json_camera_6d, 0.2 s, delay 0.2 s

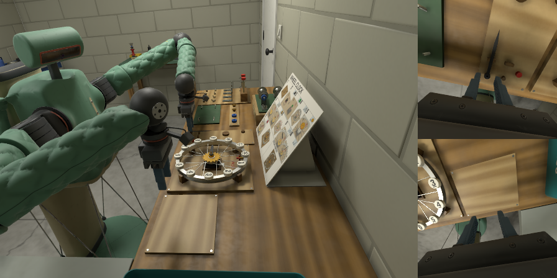R -119 108 691, 8 87 48, -8 49 -87, 45. L -86 -57 1208, 9 87 48, -7 49 -87, 30. Base. Camera 559, -8 -87 -48
{"right": {"position": [-0.119, 0.108, 0.691], "rotation": [0.993, -0.031, -0.114, -0.084, 0.489, -0.868], "gripper": 0.045}, "left": {"position": [-0.086, -0.057, 1.208], "rotation": [0.993, -0.039, -0.107, -0.075, 0.487, -0.870], "gripper": 0.030}, "base": [0.000, 0.000, 0.000]}

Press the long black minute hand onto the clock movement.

{"right": {"position": [-0.119, 0.108, 0.690], "rotation": [0.993, -0.031, -0.114, -0.084, 0.490, -0.868], "gripper": 0.045}, "left": {"position": [-0.086, -0.044, 1.214], "rotation": [0.993, -0.034, -0.114, -0.083, 0.488, -0.869], "gripper": 0.031}, "base": [0.000, 0.000, 0.000]}
